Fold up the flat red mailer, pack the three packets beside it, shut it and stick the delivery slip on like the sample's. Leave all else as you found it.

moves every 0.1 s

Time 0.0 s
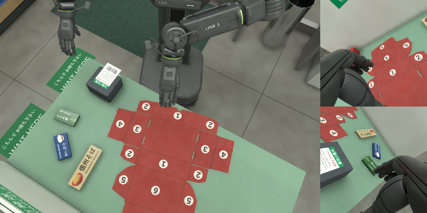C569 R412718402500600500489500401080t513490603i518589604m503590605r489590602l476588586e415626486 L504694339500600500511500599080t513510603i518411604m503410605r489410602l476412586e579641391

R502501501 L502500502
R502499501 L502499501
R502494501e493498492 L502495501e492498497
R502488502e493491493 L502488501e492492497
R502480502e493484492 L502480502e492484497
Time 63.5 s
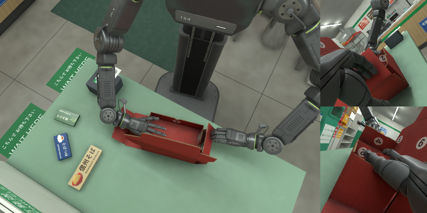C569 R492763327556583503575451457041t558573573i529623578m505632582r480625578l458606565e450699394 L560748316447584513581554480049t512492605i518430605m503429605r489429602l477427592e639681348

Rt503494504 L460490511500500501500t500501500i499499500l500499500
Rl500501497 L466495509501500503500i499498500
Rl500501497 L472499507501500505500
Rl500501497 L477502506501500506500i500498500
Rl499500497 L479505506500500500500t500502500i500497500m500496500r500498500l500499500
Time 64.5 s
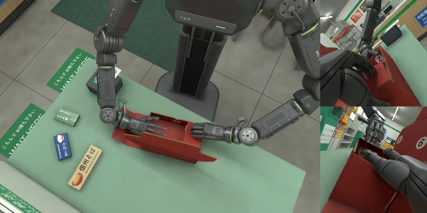C569 R491764327556583503575451457041t559573572i529623578m505632582r480625578l458606565e450699394 L542749321456589512586546478055t512494605i517427605m504426605r489427602l477425592e633683343

Rt503495503 Li501500500m500500501
Rl500501497
Rl500501497
R501506505501500498500l500501497 Lm499501500
R502503506503500498500l499501497 L499501500500500499500r500499500l500499500
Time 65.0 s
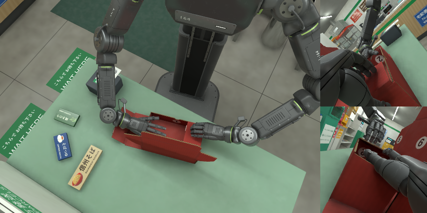C569 R491764327556583504575451456041t559574572i529623578m505632582r480625578l458606565e450699394 L542749321456589511586545478056t512494605i518427605m504425606r489427602l477425592e633683343

Rl499500497 L498502501499500493500
L496502502497500487500e498485481
R501504504t502497502 L494504503495500479500
L493506503493500475500t500499500i499502500m500503500r500502500l500501500
Rt501498501 L494511502493500475500t500497500m500501500
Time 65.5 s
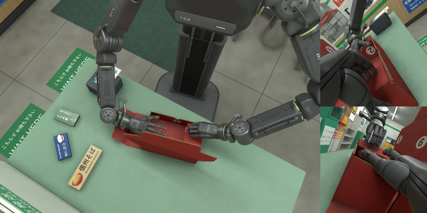C569 R492763328557582505575451455043t561571573i529623578m505632582r480625578l458606565e450699395 L541751321478597506594523476054t512494605i518428605m503427605r489427602l477427592e631677335

Rt501498502 L496515501494500479500t501486499i499508500m500504500r500506500l500505500
Rl500501498 L500519500496500484500t501483498i500509499m500504499l500503499
Rt500499501 L503520499497500490500t501493500i500504500m500502500
L506519499498500493500t500492499i500506500m500506500r500506500l499505498
Rt500499501 L508518499498500494500t500492499i500507500m500506500r500507500l499506499
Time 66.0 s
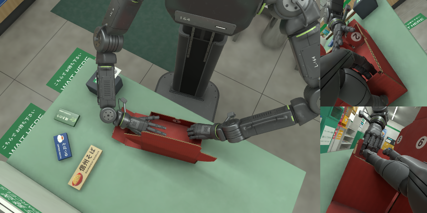C569 R492763328557582505575451456042t559573573i529623578m505632582r480625578l458606565e450699395 L542759321497600501597504475036t513482604i517435605m503433605r489435602l477434592e625674328

Rt500499501 L508513499498500494500t500494499m500506500r500507500l499506500
Rt500499501 L507509499499500495500t500495499i500507499m500505499r500506500l500505500
Rt499499501 L506505499499502496500t500495499m500505499r500502499l500505500
R502504502 L505505499499503497500i500506499r500502499
R505504502502502500500 L505504499499504497500r500502499
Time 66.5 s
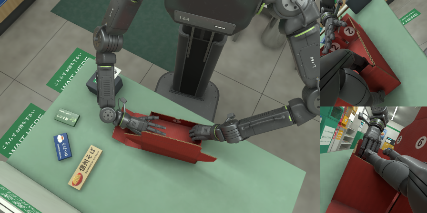C569 R492763328557582505575451455040t557574572i529623578m505632582r480625578l458606565e450699395 L544761320502600499596498473024t513475603i517439605m503438604r489440602l477442592e624675327

R509503501503503500500 L504504500499504497500t500497499i500507499m501504500r500501500l500502500
R513503500503504502500 L503505500499505495500t500496499l500501500
R517501498503504504500l500500498 L502505501498506493500t500495499i500508499r500501500
R520495498501503505500l500500498 L502505501497507491500t500495499m500503499e487498491
R522486497499500504500l500500498e493497504 L501505501496508490500t501493498i500509498m500504499r500501500l500501500e485498490
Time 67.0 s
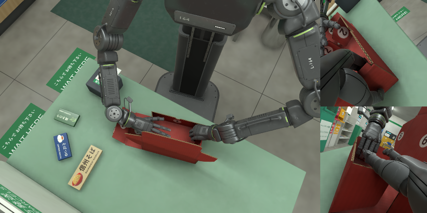C569 R497763327553585505575456451042t558572573i529623578m505632582r480625578l458606566e449700397 L544762320510599496593489466018t513473602i517442605m504442604r489441602l477443592e621675326

R523472493496498504500t501499501 L501505501496507491500t501491498i500509499m500504500r500501500l500502500e485498491
R524459489493496505500t500501500l500499501 L500504501497506492500t501490497i500509499r500502500e487500493
R524452484490496510500l500498502 L501504501498504494500t500488497i500509499m500503500l500502500
R524452480487497514500t499502499l500499502 L501503501t500487496i500509498m500503500r500502500l500503500
R517464483489499512500 Lt500485495i500510498m500504499r500502500
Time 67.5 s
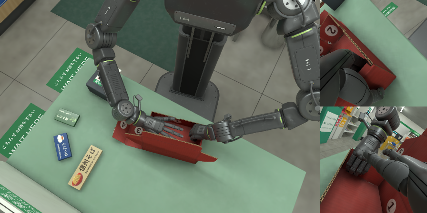C569 R506747321541591496583461459041t558573573i529623578m505632582r480625578l459603570e443696396 L545763320518598492590480461013t514471603i517445605m504446604r489443602l477446592e617674323

Lt500484494i500511497m500505499l500503500
R504492497 Lt501483493i500511497r500502500
Lt501482493i499512497m500504499r500502500
R500499501 Lt501481492m500504499r500503500l500501500
Lt501479491i499513496m500505498l500501500
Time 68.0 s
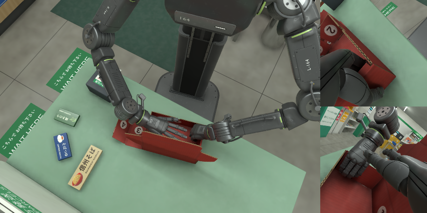C569 R508743319538592493584462461041t558574573i529623578m505632582r480625578l458604569e442694395 L545763320519598492590480461010t514470603i517447605m504448604r489447602l477449592e617674323

Lt501477490i500514495m500506498r500503499l500502500
hold
Ri500500501 Lt502476488i500515495m500506498r500503499
Rt499502498i499500501 Lt502475488i499516495
Rt496507494i497499502r501499501l501500500 Lt502474487i499516494m500506497
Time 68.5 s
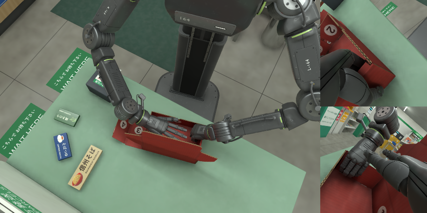C569 R508743319538592493584462461040t557575572i528623578m505632582r480624578l458604569e442694395 L545763320519598492590480461007t514469603i517448605m503449604r489450601l477451592e617674323

Rt496509491i495499502m499498503r503499501l504500501
Rt491510492i495499501r504499502l506500502 Lt502473485i500517493m501507497r500501500
Rt494506496i497499501r504498502l506499502
Rt494504499m500499501l505499502
Rt496502500i499497503m500501499
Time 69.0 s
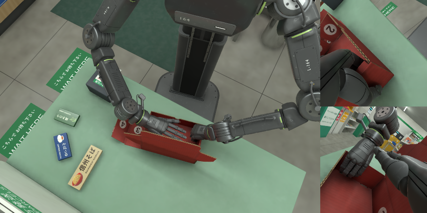C569 R508744319538592493584462461027t549586564i523621581m504629585r485621582l466603572e442694395 L545763320519598492590480460004t513466601i516448605m504450604r489451601l477451592e617674323

Rt499498503i499477516m500492508r500497504l501500500 Lt503475487i500519493m500508497r500501500l500502500
Rt501489510i496435514m500447522r501470519l501489510
Rt496480517i495420482m501411500r504426510l506456516
Rt484473518i496442459m501418463r506415473l513432494
Rt483480512i498477462m503457448r505444449l514442467
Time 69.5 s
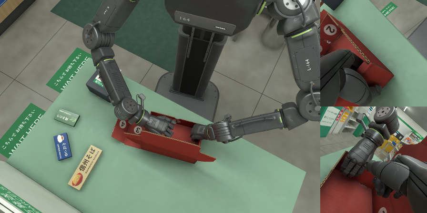C569 R507744319538592493584462461000t538564583i517536565m505536576r491536579l473543580e442694395 L545763320519598492590480460004t513466602i515449605m504450604r489452601l477452592e617674323

Rt488488505l511473459
Rt495495501i500500495
Rt498497502i500501496m500500496r500502497l500501492
R504500498500500501500t499498501r500501498l500501498
R515502491499500503500
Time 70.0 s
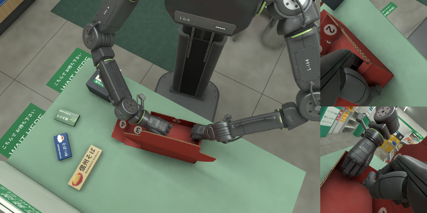C569 R508744319538592493584463461000t530556586i517536554m505533553r492532550l481531546e442694395 L545763320519598492590480460004t513466602i515449605m504450604r489452601l477452592e617674323

R528503482498500504500
R540504475497500505500
R546504470496501506500
R549505470496501506500 Lt502474486i501519491m500508496r501502500
R548505473497501505500
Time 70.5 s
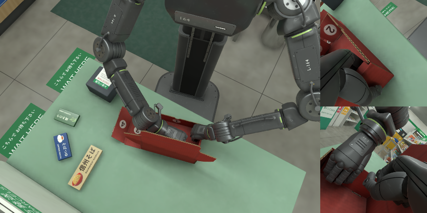C569 R524746308531594489586467462000t530555586i517536554m505533553r492532549l481532546e452697384 L545763320519598492590480460004t512466602i514449605m503450604r490452601l477452592e617674323

R544507479498500504500
R538509485
R531513491
R523515494
R513516497499501500500
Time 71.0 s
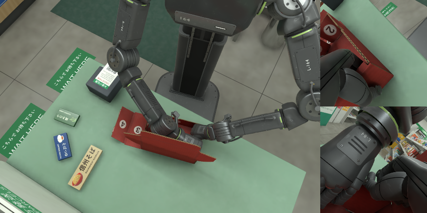C569 R538751303528595488587469462000t530555586i517536554m505533553r492532549l481532546e465699375 L545763320519598492590480460004t512466602i514449605m503450604r490452601l477452592e617674323

R505516499
R499515501 L500503501
R497517502t499498501 L499504501
R497518502 L499505501
R498519502t498496505 L499506500
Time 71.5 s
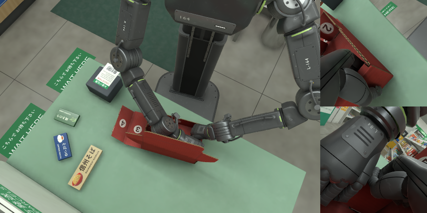C569 R538754302530595487587468462000t530562577i517536553m505533553r492532549l481532546e468699375 L545763320519598492590480461004t512467602i514450604m503451604r490453601l477452592e616674323

R498519502t498493508 L499507500
R498519502t498492510 L500507500
Rt498489513i500499499 Lt504472485m501506498r499501500
Rt498488515
Rt498486517i499499499
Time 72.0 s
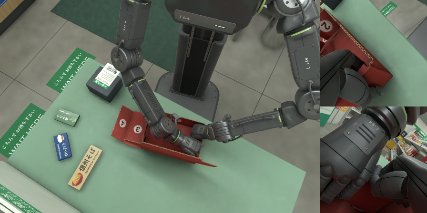C569 R538755303531594488586467462000t530564573i518536553m505533553r492532549l481532546e469700375 L545764320518598492590480460004t512468602i514451604m503451604r489453601l477452592e616675323

Rt497485518i499499499 L500505500
Rt497483520i499500498
Rt496482521
R500516501t495479523i499500498
R500517501t495478523i499500497
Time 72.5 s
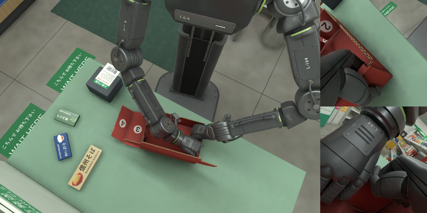C569 R538755303531594488586467462000t530564577i517537552m505533553r492532549l481532546e469700375 L545764320518598491590480461004t512468602i514451604m503451604r489453601l477452592e616675323

R500519501t494477523
Rt493475524i499500497
R500521501t493473524
Rt492471524 Lt503473486i503519492r500502499
Rt492469523
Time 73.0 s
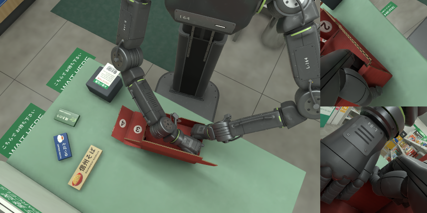C569 R538755303531594488586466462000t530565580i517539551m505533553r492532549l481532546e469700375 L545764320518598492590480460004t512468602i515450604m503451604r489453601l477452592e616675323

Rt491469523i499500498
Rt491469522 Li502518492r500501500
hold
Rt491469521i499500498
R500519500i498499499 Li500516493r500502499
R501514500t491470521 L500502500
R503506499i499500498 L500500500
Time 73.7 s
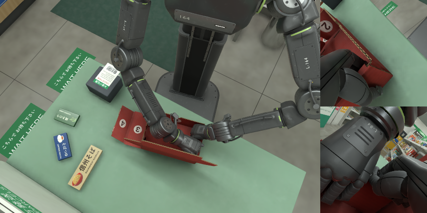C569 R538754303531594488586467462000t530564580i515539550m505533553r492532549l481532546e469700375 L545764320518598491590480461004t512468603i516450605m503451604r489454601l477452592e616675323

R504496499t491471521i499499498 L500499500
R500487500t491473519e490495498 L500498501
R487482503i500499499e479493503 L500498501
R473478508t492482509
R462470516t496487504i500499499 Li500519492m500508496r501503499
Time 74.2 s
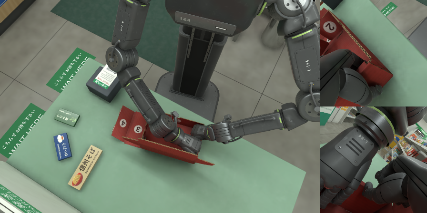C569 R536749303528595488587469462000t521540598i515538548m504533553r492532549l481532546e463698376 L545764320519598492590480460004t513466602i516449605m503450605r488452601l477452592e617674323

R463467520t503503496
R474475516t508512492i500500501
R487486510t508513492i500500501 Lt503475486i503521491
Rt506510493
Rt502508494i500500499
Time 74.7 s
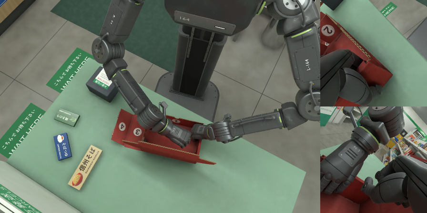C569 R526740308528595487587469462000t529549591i515538548m504533553r492532549l481532546e452696381 L545764320519598492590480460004t513466602i517449605m503451604r489453601l477452592e617674323

R500500501i499500500 Li499518493m501507497
Rt500503497 Li499517493
hold
R499500501t500501499
R498500502 L500500502t499474486i497515494
